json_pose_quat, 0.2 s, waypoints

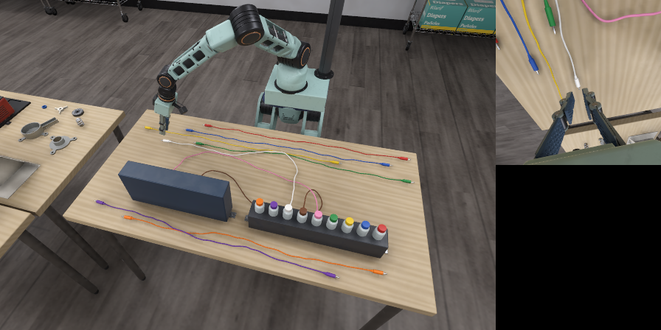R 345 -500 84, 2 -31 -95, 100 6 0, 22. Base. Camera 1171 133 936, -63 -19 -75, -26 96 -3
{"arm": {"position": [0.345, -0.500, 0.084], "rotation": [0.115, 0.679, 0.717, -0.108], "gripper": 0.022}, "base": [0.000, 0.000, 0.000]}

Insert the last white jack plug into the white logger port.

{"arm": {"position": [0.346, -0.499, 0.057], "rotation": [0.115, 0.680, 0.716, -0.108]}}
